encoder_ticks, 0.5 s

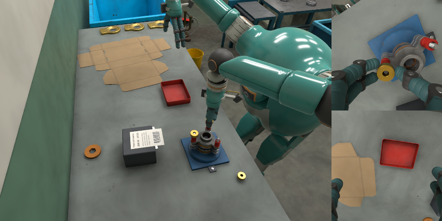R joints 150 87 -84 107 126 -109 -33, 400 -259 272, 0 0 -100, 0 100 0, 126, tips 0 -75 146, 12 74 147, -12 74 147. L joints 144 63 -95 117 -63 80 127, 415 94 123, 1 0 -100, 66 75 1, 22, tips 0 20 145, 12 -18 147, -12 -20 146. Torso joints 386. Base. Camera 772 549 715, -27 -66 -70, -92 40 -1
3753,3043,1090,3271,3478,805,1675,126,0,-75,146,12,74,147,-12,74,147,3683,2767,962,3374,1333,2955,3488,22,0,20,145,12,-18,147,-12,-20,146,386,0,0,2048

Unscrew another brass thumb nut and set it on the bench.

3753,3043,1090,3271,3478,805,1675,126,0,-75,146,12,74,147,-12,74,147,3595,2764,1075,3371,1294,3017,2747,33,0,26,145,12,-24,147,-12,-25,146,386,0,0,2048
